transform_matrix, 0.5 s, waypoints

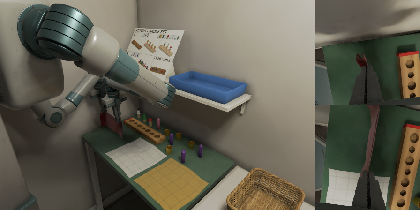R 504 21 158, 14 3 -99, 95 -29 12, 2. L 557 184 159, 13 2 -99, 95 -29 12, 2. Base. Camera -255 -688 705, 79 46 -41, 50 -86 0
right matrix: 0.287 0.948 0.136 0.504 0.955 -0.294 0.030 0.021 0.068 0.122 -0.990 0.158; gripper: 0.002
left matrix: 0.282 0.951 0.127 0.557 0.958 -0.287 0.022 0.184 0.058 0.115 -0.992 0.159; gripper: 0.002
base: 0.000 0.000 0.000

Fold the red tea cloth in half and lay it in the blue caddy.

right matrix: 0.286 0.946 0.149 0.502 0.956 -0.292 0.014 0.018 0.057 0.139 -0.989 0.164; gripper: 0.000
left matrix: 0.281 0.949 0.144 0.556 0.958 -0.287 0.017 0.181 0.057 0.133 -0.989 0.165
